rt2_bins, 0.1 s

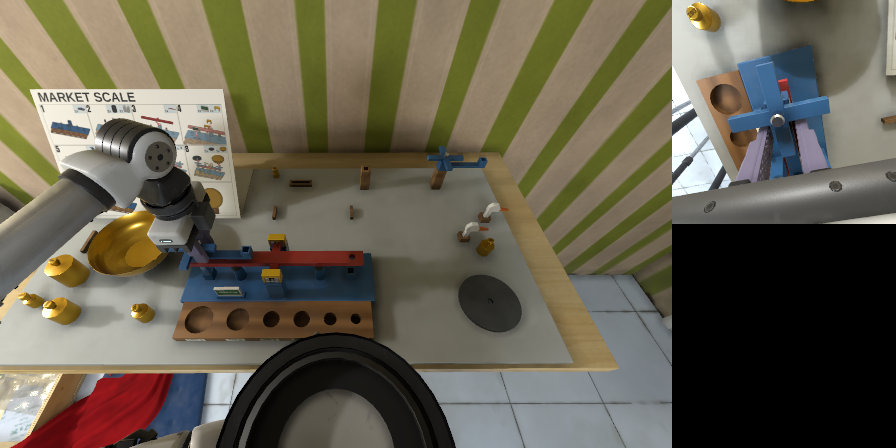R 535 245 140, 0 0 -100, 100 0 0, 26. Base. Head 0 52. Camera 245 0 586, 61 0 -79, 0 -100 0

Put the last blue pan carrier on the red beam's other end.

0 128 128 132 128 128 128 196 128 128 128 128 128
